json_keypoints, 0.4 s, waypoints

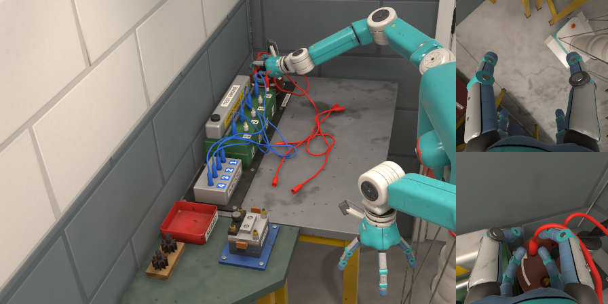R 581 -703 943, 75 -55 -37, -63 -41 -66, 36, tips 0 -26 123, 22 0 122, 0 24 123, -24 0 122. L 328 346 984, -1 -1 -100, -1 -100 1, 126, tips 0 73 123, 73 0 123, 0 -73 123, -73 0 123. Base. Camera 528 1243 1881, 8 -83 -55, -100 -4 -9
{"right": {"points": [491.0, -637.1, 986.8, 598.6, -691.6, 961.4, 563.1, -715.1, 924.2], "thumb": [0.0, -25.7, 122.8], "index": [22.1, 0.0, 122.2], "middle": [0.0, 24.1, 122.7], "ring": [-24.4, 0.0, 122.4]}, "left": {"points": [329.0, 346.8, 1104.3, 327.9, 273.1, 984.7, 328.8, 419.2, 983.9], "thumb": [0.0, 72.7, 123.1], "index": [72.8, 0.0, 123.1], "middle": [0.0, -72.8, 123.1], "ring": [-72.8, 0.0, 123.1]}, "base": [0.0, 0.0, 0.000]}

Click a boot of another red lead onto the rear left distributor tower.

{"right": {"points": [456.9, -607.7, 1057.3, 564.5, -662.6, 1030.4, 525.9, -684.7, 989.4], "thumb": [0.0, -27.3, 122.9], "index": [29.5, 0.0, 123.0], "middle": [0.0, 27.3, 122.8], "ring": [-26.6, 0.0, 123.2]}, "left": {"points": [328.3, 346.6, 1104.4, 327.2, 272.9, 984.8, 328.2, 419.0, 984.0]}}
